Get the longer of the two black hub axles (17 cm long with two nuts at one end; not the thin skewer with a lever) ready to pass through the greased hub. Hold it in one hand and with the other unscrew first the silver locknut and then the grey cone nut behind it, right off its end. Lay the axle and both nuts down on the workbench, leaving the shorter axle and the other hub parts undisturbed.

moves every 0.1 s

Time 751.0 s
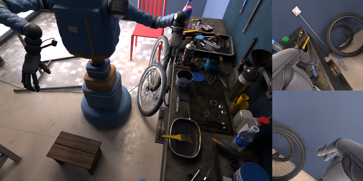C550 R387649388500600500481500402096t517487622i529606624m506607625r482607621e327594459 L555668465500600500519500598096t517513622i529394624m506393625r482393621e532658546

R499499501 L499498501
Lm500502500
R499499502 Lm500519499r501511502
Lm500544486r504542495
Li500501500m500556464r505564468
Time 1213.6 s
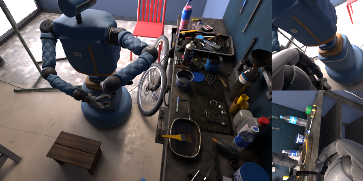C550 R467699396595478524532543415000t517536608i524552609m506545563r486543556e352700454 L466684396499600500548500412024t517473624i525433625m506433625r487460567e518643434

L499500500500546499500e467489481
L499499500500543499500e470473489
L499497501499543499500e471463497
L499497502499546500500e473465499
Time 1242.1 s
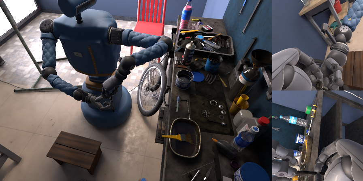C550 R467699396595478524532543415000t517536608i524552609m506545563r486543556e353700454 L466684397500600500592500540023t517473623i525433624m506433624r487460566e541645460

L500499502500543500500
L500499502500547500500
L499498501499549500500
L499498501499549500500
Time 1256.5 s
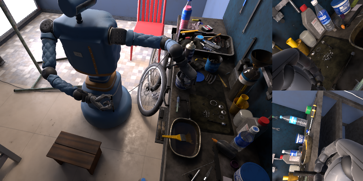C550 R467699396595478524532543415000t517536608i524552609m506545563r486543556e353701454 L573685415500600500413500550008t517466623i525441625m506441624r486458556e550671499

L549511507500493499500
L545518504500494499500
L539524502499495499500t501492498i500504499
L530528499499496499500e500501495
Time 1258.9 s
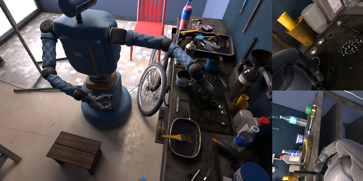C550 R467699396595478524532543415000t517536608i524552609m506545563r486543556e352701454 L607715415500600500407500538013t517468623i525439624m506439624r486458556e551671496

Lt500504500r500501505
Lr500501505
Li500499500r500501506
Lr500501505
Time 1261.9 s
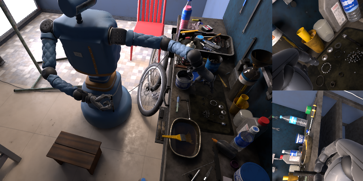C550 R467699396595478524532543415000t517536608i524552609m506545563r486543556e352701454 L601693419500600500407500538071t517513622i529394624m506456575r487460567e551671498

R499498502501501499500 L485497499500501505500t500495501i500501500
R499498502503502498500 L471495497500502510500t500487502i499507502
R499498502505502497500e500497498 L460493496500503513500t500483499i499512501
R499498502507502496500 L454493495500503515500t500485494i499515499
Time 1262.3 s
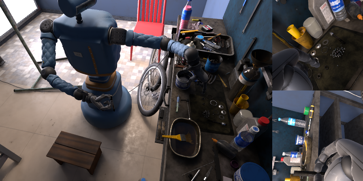C550 R467699396594474521531547417000t517536608i524552609m506545563r486543556e352700453 L587692417485599500410486541052t517499623i528404625m506456575r487460567e551670497

R499498502508502496500e499496498 L450493494500503517500t500487489i499511497
R499499502509503496500 L449493494500503518500t500488486i499510490e500499491
R499498502509503495500 L449494494500503518500t500489490i499512486
R500498502510503494500 L449496494500503517500t500489494i499511487
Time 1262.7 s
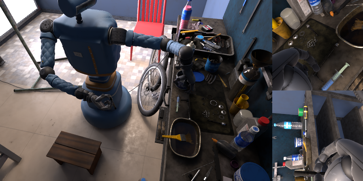C550 R467699396593465512531556423000t517536608i524552609m506545563r486543556e350699452 L564690413460592501418464544029t517483609i527421613m506456575r487460567e551670495

R500498502510503495500 L448499494500503517500t500490498i499511493
R500498503510503495500 L448501494500503518500t500495499i499510498
R500499502510503495500 L448503494500503517500t500497500i499505500
R500499503510503495500 L448506494500503517500i499505500
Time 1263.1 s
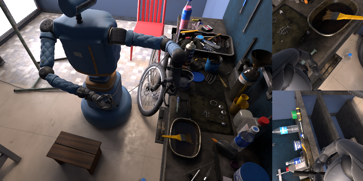C550 R467699396590457503532564430000t517536608i524552609m506545563r486543556e350698452 L543691411441581503430447547017t517477608i526430609m506456575r487460567e551669494

R500498503510503495500 L448509494500503517500i500503500
R500498502510504495500 L449511495500503516500t500499500
R500498502509503495500 L449513495499503516500t500498500i500502500e499504496
R500498503508502495500 L449514495499502516500t501499499i500503499m500500499r500500499
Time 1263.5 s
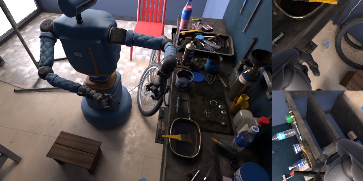C550 R467699396587451491534571439000t517536608i524552609m506545563r486543556e350696451 L520696408424564507447432550014t517475608i526433609m506456575r487460567e551670493

R499498502508502496500 L449514495500502515500t500499500i500501500r500499500
R500498503506502497500 L449515496500503515500t500499499i500502499r500500499
R500498502505502497500 L449515495499502515500t499499500i500499500r500500501
R500498502504501498500e503505503 L450515496499502515500t500499500e501484487
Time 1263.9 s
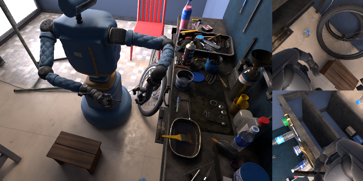C550 R467699397583447483536575445000t517536608i524552609m506545563r486543556e350696451 L498702405412546510465422552011t517474607i526435608m506456574r487460566e551668491

R499497501502501499500 L453514498500502511500e500482483
L458513500500501507500e499486482
L467510502499500504500e499490486
L476507503e499492489
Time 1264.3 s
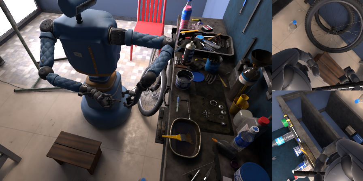C550 R467698396583447482537576446000t517536608i524552609m506545563r486543556e350697451 L480708405407535512477418553012t517473607i526434609m506456574r487460567e551662485

L487503502
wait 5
L500498501
hold
hold
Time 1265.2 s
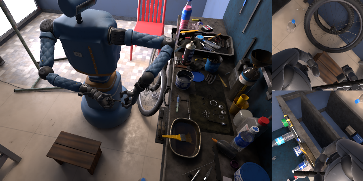C550 R467698396583447482537576446000t517536608i524552609m506545563r486543556e350697451 L477709405407535512477419553012t517473607i526434609m506456574r487460567e550661483

hold
L490502502500499501500
L482505502499499502500
L482505502
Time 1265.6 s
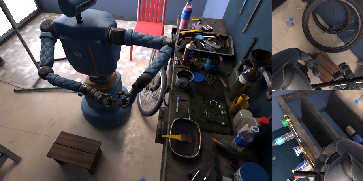C550 R467698396583447482537576446000t517536608i524552609m506545563r486543556e350697451 L473710405406533511477419553012t517473607i526434609m506456574r487460567e550661482

L486505502499499501500
L492502502
L497499502
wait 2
Lt500497500i500502500
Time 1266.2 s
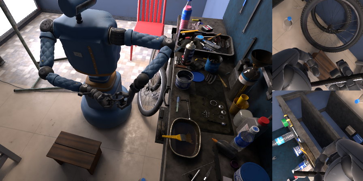C550 R467698396583447482537576446000t517536608i524552609m506545563r486543556e350697451 L469712405406532510478419554012t517473607i526434609m506456574r487460567e550660480

Lt500495500i500505500
hold
Li500505500
Li500505500
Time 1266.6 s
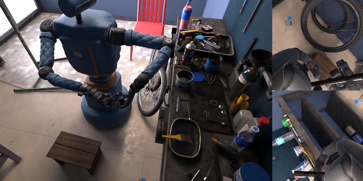C550 R467698396583447482537576446000t517536608i524552609m506545563r486543556e350697451 L469712405406532510478419554004t518468608i525440609m506456574r487460567e550660480

Lt500499500i500505500
Lt500499500i500505500
Lt500497500i500505500
Lt500496500i500505500
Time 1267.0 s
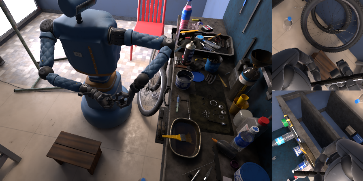C550 R467698396583447482537576446000t517536608i524552609m506545563r486543556e350697451 L469712405406532510478419554000t518467608i525445609m506456574r487460567e550660480

Lt500496500i500502500
Lt500497498i500503498r500500499
Lt501491495i499509494m500500498r500500497
Lt503485491i499514489m500500497
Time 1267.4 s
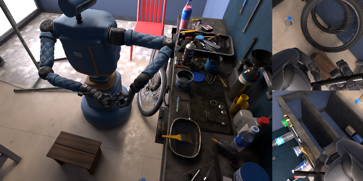C550 R467698396583447482537576446000t517536608i524552609m506545563r486543556e350697451 L469712405406532510478419554000t517465607i525447609m506456574r487460565e550660480

Lt503485491i499515489r500500497
Lt503484492i499516489m500500497r500500497
Lm500500497r500500497
Lm500500497r500500497
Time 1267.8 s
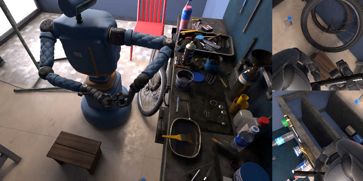C550 R467698396583447482537576446000t517536608i524552609m506545563r486543556e350697451 L469712405406532510478419554000t516464607i524447609m506456569r487460561e550660480

Lm500500497r500500497
hold
Lm500500497r500499497
hold
Rt504512495i499485488 Lm500500497r500499498
Rt502504498i500494496
Rt500499500i500501500 Lt504485492m500499498r500499499
